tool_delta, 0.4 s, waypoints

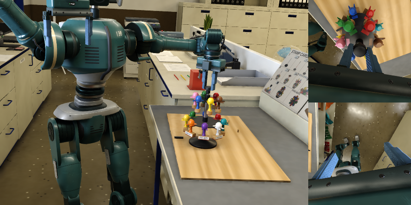R -240 141 1002, 0 100 0, -80 0 -60, 110. L 249 353 1390, 1 100 0, 79 0 -62, 30. Base. Camera 621, 2 30 95, 100 -5 0

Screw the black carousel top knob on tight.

R500500500 L499499503500500503470 B500500500
